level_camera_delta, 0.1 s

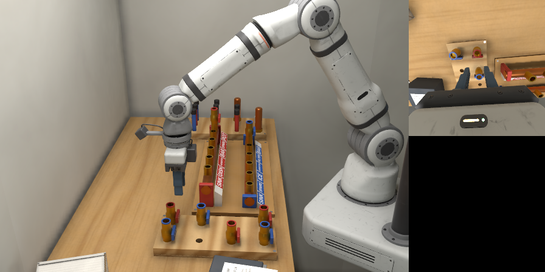R -76 607 973, 0 100 1, 8 -1 100, 33. Base. Camera 749, -1 43 90, 100 2 0

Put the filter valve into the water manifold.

R478513457499500500500 B500500500
